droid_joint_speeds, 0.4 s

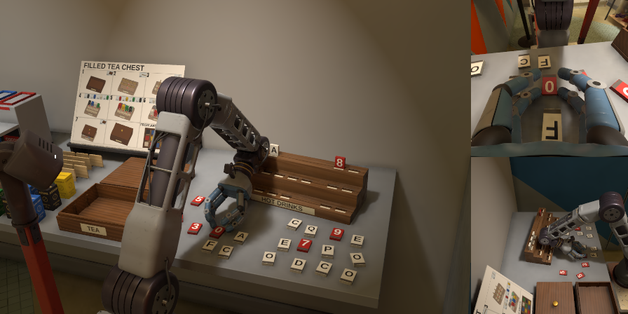R joints 9 28 107 -2 106 -92, 620 -58 808, -86 11 -49, 12 99 0, 25, tips 18 -20 147, 18 21 147, -18 21 147, -18 -23 147. Torso joints 135. Base. Camera -333 -499 1510, 83 34 -44, 35 -94 -6

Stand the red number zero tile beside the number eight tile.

[0.00, 0.00, 0.00, 0.00, 0.01, 0.00, 0.89, 0.000, 0.005, -0.003, 0.000, -0.004, -0.001, 0.000, -0.001, -0.003, 0.000, 0.001, -0.003, 0.000, 0.000, 0.000, 0.000]
